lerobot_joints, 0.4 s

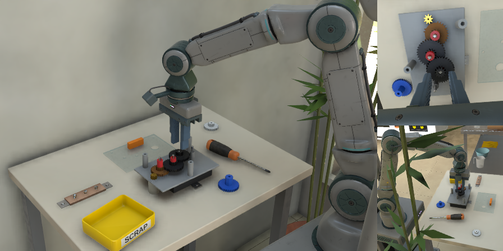R joints -20 12 11 106 -2 63 -61, 446 217 958, -1 0 -100, 100 4 -1, 27. Torso joints 397. Camera -422 875 1617, 68 -54 -49, -61 -79 2
{"j1.pos": -19.9, "j2.pos": 12.4, "j3.pos": 10.7, "j4.pos": 105.6, "j5.pos": -2.3, "j6.pos": 62.6, "j7.pos": -61.0, "grip.pos": 24, "t1.pos": 397.1}

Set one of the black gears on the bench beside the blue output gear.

{"j1.pos": -20.1, "j2.pos": 13.7, "j3.pos": 10.7, "j4.pos": 108.0, "j5.pos": -2.6, "j6.pos": 58.7, "j7.pos": -60.6, "grip.pos": 24, "t1.pos": 397.2}
